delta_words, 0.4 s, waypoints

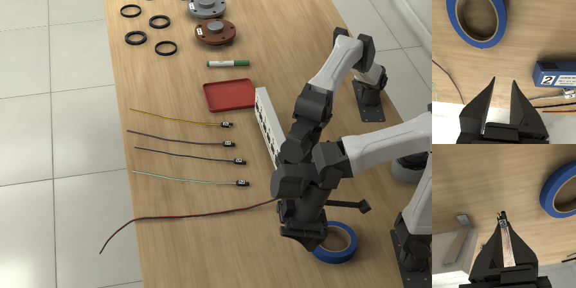R 215 1264 1216, -16 98 -8, 23 -4 -97, 16. L 194 1216 1001, -25 97 1, 5 2 -100, 35. Camera 1325, -1 68 74, 100 1 0

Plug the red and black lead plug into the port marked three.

R left 27 up 75 away 33 tipnear 6 cw 7 tipleft 3 close 10 L right 0 ccw 1 close 1
